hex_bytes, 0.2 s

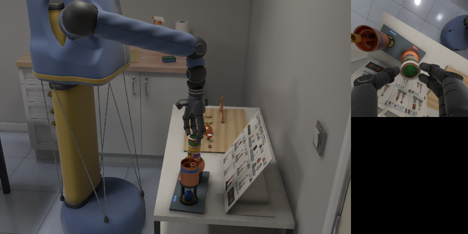R 92 760 1421, 2 100 0, -35 1 94, 47, tips 0 -35 177, 15 34 178, -15 34 178. Base. Camera 994, 1 43 90, 100 -2 0

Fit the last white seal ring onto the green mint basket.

7F77FC843800800800CA8800800800800800800800800800800800800
